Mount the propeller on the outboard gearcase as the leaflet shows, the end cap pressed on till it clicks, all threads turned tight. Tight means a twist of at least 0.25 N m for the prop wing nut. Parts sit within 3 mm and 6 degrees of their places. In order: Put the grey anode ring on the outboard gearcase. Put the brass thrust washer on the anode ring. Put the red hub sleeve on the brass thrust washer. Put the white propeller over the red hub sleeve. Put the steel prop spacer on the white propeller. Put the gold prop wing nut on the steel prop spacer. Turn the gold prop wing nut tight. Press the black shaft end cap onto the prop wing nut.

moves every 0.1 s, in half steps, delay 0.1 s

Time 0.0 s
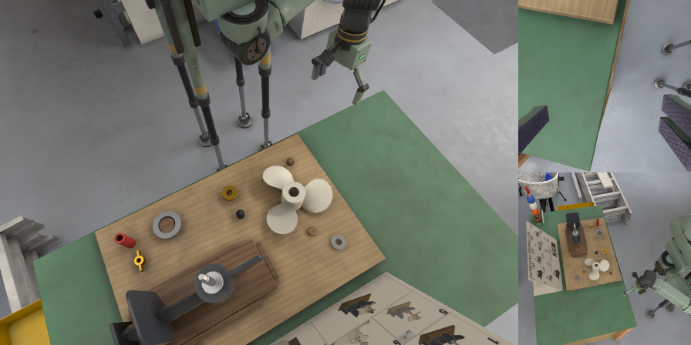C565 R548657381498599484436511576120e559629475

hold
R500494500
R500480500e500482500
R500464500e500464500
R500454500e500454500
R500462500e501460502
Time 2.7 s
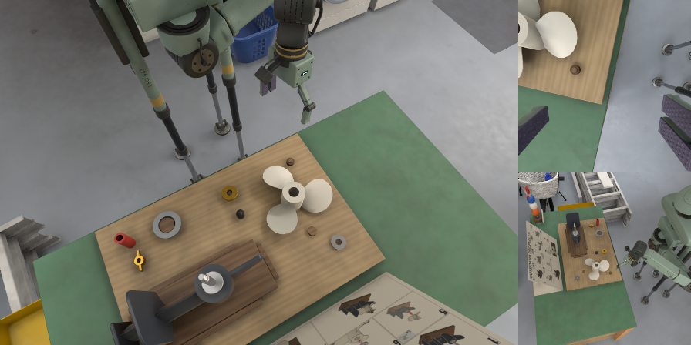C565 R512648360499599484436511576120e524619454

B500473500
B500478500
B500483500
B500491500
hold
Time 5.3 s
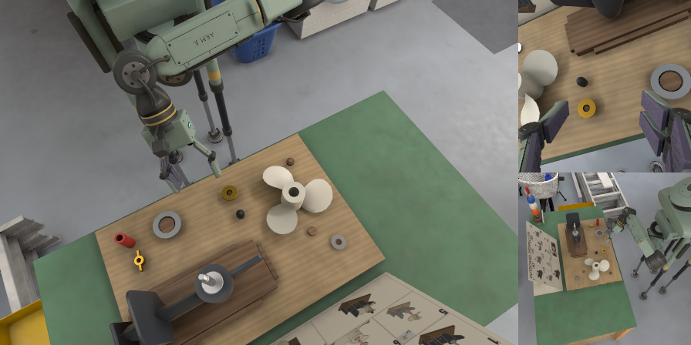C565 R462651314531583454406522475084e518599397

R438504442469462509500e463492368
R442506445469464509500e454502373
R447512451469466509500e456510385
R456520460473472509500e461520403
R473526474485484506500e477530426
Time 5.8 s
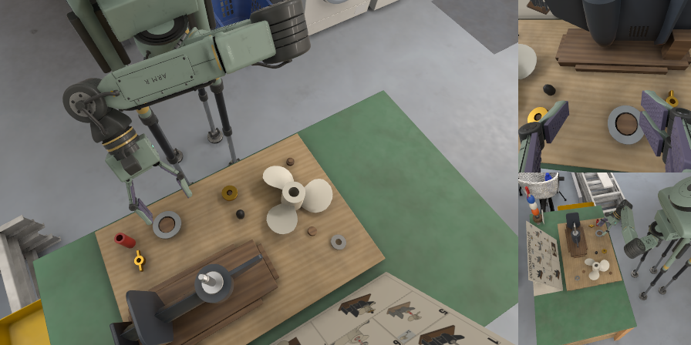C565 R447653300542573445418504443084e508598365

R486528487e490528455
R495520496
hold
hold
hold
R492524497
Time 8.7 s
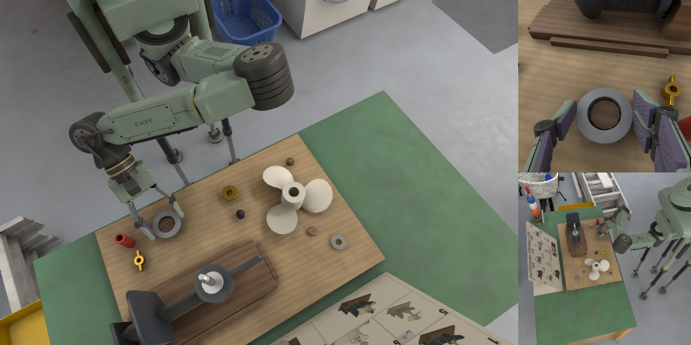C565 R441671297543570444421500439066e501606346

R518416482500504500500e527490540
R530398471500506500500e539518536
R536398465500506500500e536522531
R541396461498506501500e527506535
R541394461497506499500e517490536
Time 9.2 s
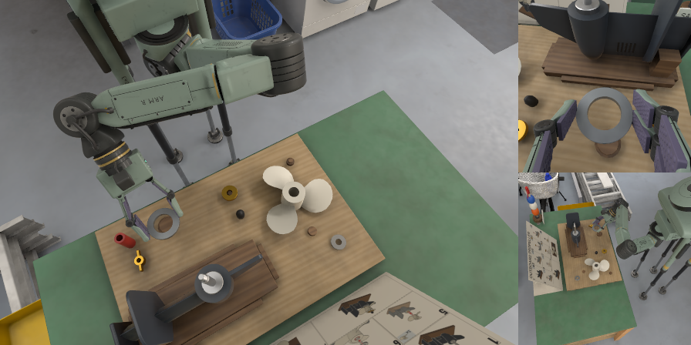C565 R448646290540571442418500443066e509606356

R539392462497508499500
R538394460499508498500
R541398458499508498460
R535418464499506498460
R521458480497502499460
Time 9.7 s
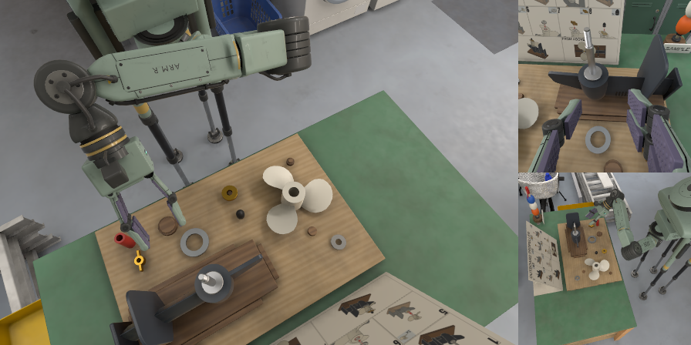C565 R458620280536571440414500449048e510602362

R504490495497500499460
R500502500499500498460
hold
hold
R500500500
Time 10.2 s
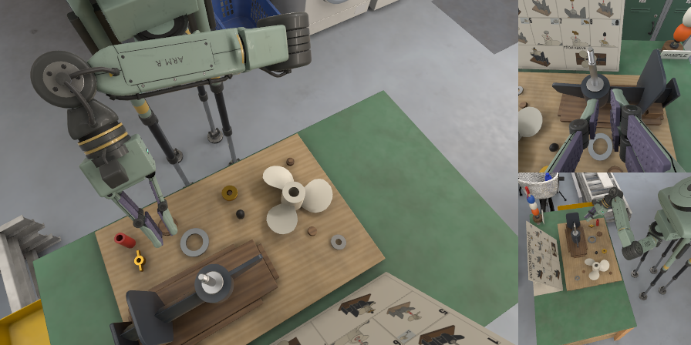C565 R459619279537571439414501449005e510602363

hold
R501510502504500503540
R500528504509502504540
R501554506518504509540
R500578509526506511540
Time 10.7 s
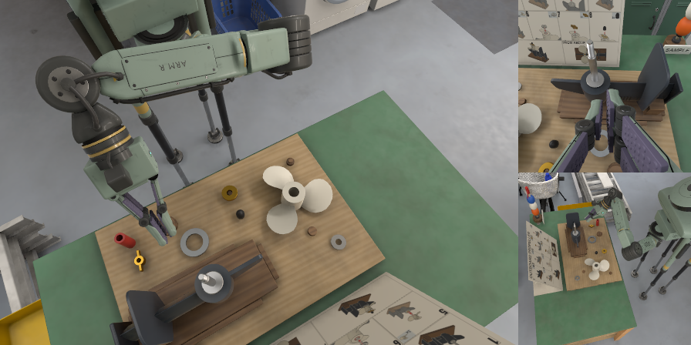C565 R459623280535574442414501450008e511603362

R499594512531508516540
R500600513533510516540
R500602513534510518540e521564484
R500600513534510518540e518560486
R499594512531508516536e513534500
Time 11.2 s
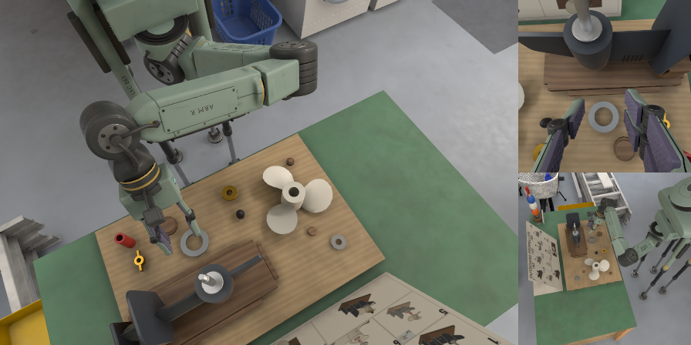C565 R459649283518592465409501458057e516618359

R501586511524506512500e511520508
R501566506514504509500
R500550504507502505500
R501530502
hold
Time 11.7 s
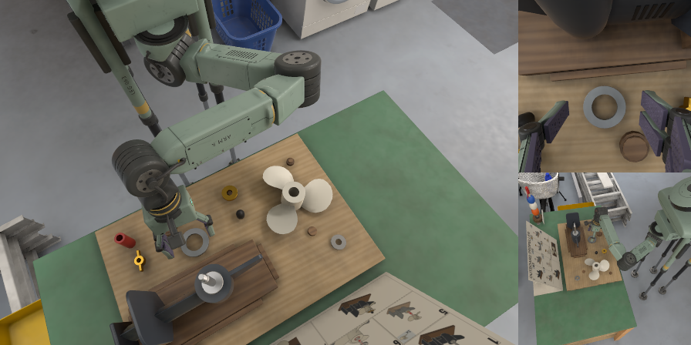C565 R459665285510597477408500461084e518624359

hold
hold
R500516500
R500532500
R502542499
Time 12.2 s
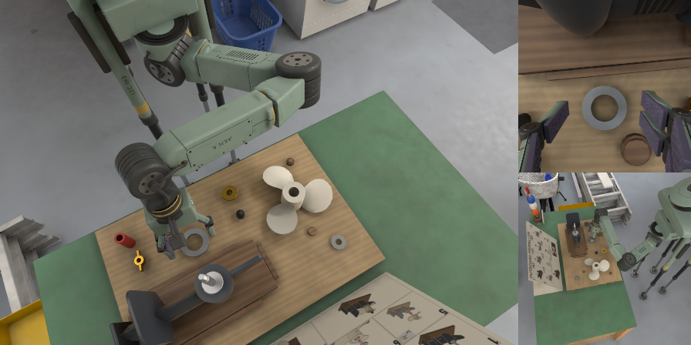C565 R459668285511597476408500461084e519625359

R502540499
R500528500
R498518501
hold
hold
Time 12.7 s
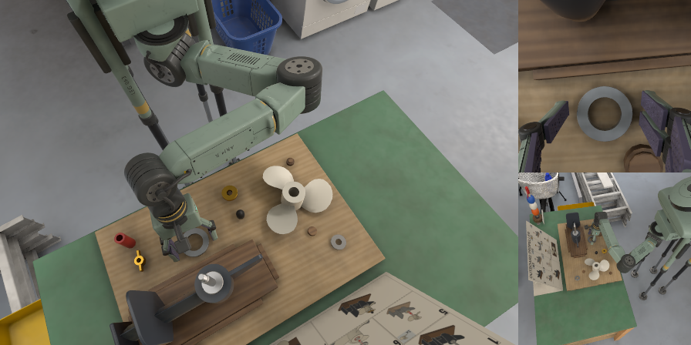C565 R459675285510597476408500461084e519628359

hold
R502500499500500500460
R502500499500500500460
R500500500500500500460
R500500500500500500460
R500500500500500500460
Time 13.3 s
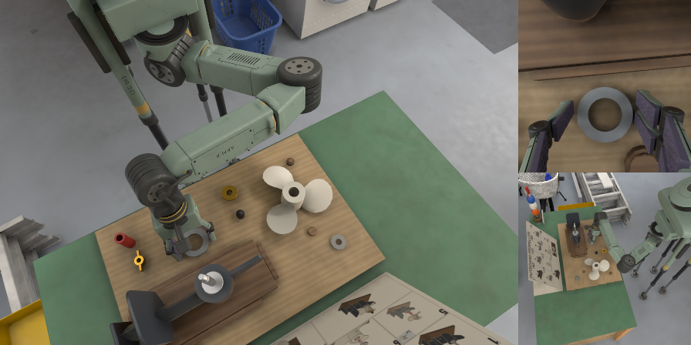C565 R459675285510597476408500461067e519628359

R500500500500500500490
R500500500500500500490
R500500500500500500490
hold
hold
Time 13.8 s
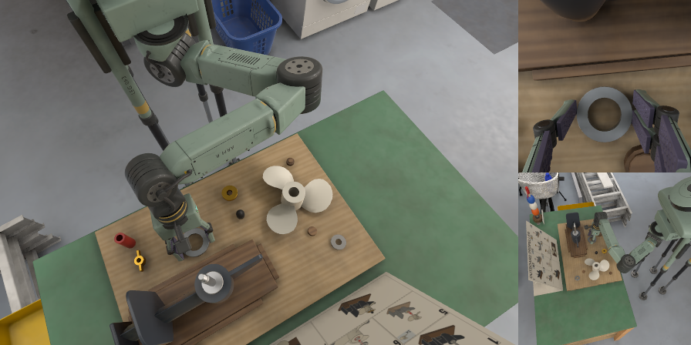C565 R460675285510597476408500461066e519628359

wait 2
R500488500
R500470500
R503444496
R505422493
R509406486500500500490
R511406483500500500460
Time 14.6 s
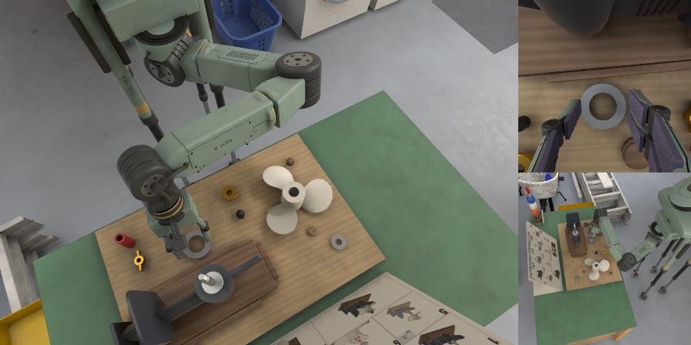C565 R460662284510597476408500461057e517621359

R509438486500500500460
R503478496500500500460
R500500500500500500460
R500500500500500500460
R500500500500500500460
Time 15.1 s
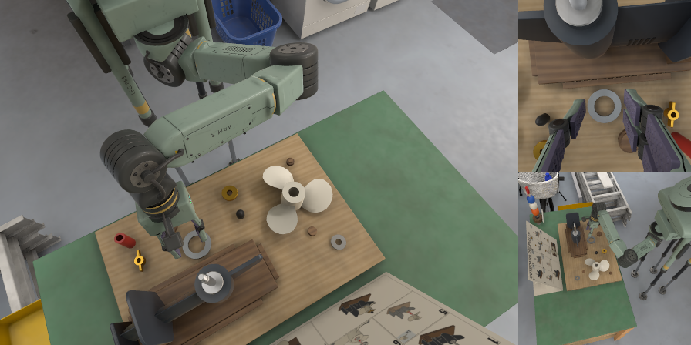C565 R462652282510597476408500461041e516617359

R500500500500500500467
hold
R500500500
hold
R500500500500500500540
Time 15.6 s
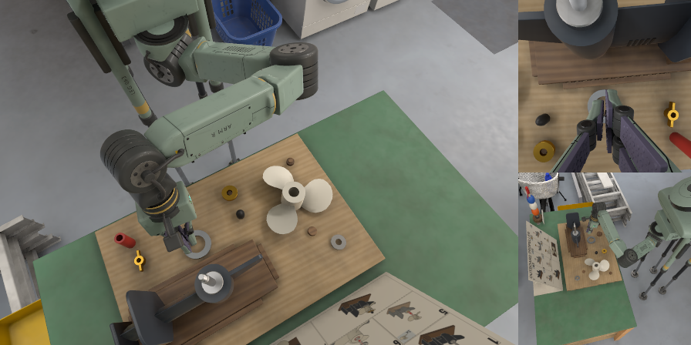C565 R462652282510597476408500461000e516617359

R500506500500500500540
R499512503500498500540
R498524505500496500540
R498534505500494500540
R498542505503494501540
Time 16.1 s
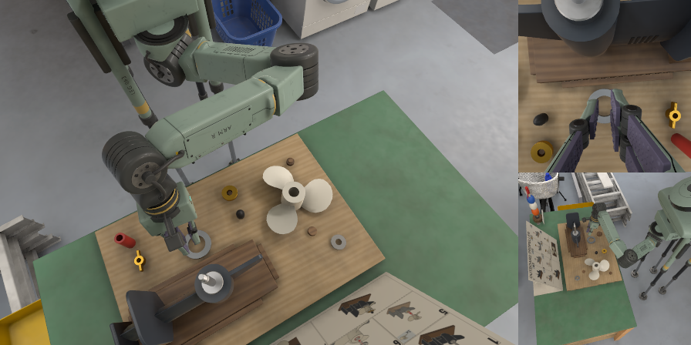C565 R461655282510597476409500459023e517618359

R498544505503494501540
R498540505501494502540
R498538505500494500539
R500530504500494500500
R499522503
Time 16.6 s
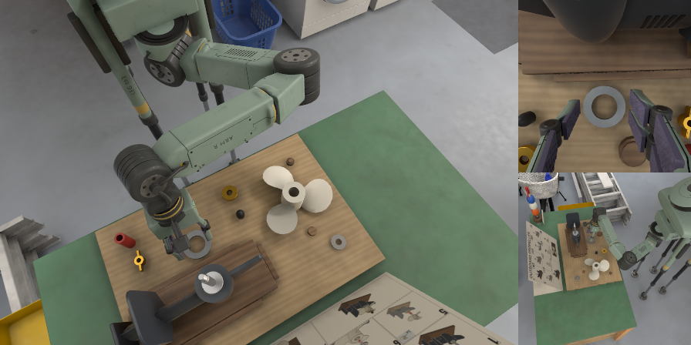C565 R461665284511597478411500454068e518622359

R499510503
hold
hold
R500502500
R499514498
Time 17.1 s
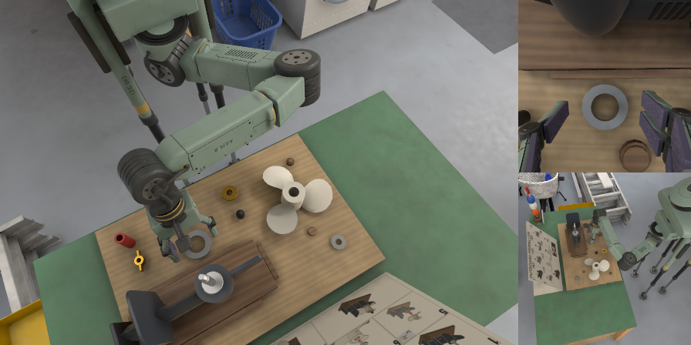C565 R461668284511597478412500453084e518623360

R499526498
R499534498
R500532500
R501524502
R500514500
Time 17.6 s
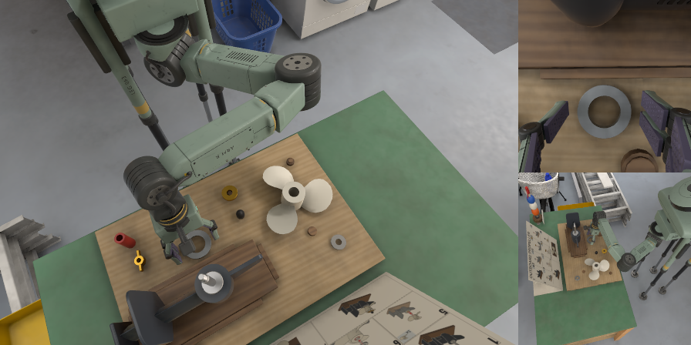C565 R461675284511597478412500453084e519626359

hold
hold
hold
R500500500500500500477
hold
hold
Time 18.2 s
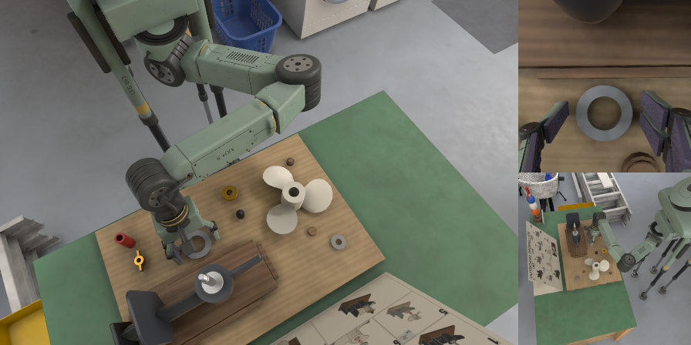C565 R461675284511597478412500453082e519626359

hold
hold
hold
hold
R503502501502500499494
hold
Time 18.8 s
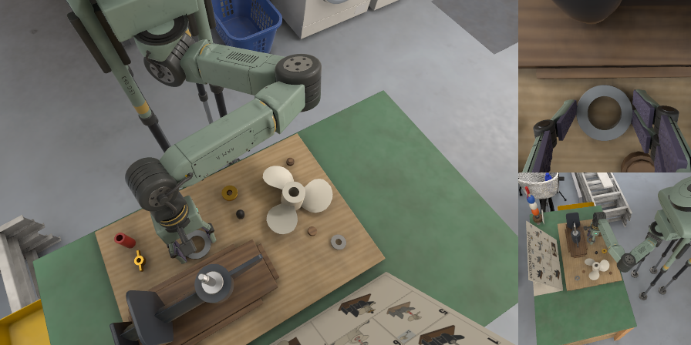C565 R461675284511597478412500453066e519626359

hold
hold
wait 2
R500488500
R502472499
R503444496
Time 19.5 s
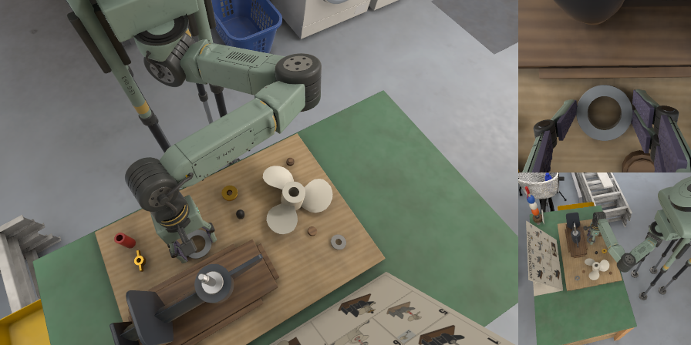C565 R461674284511597479412500453066e519626359

R507420496e491470500
R511402494
R516394492
R517392489
R517394489
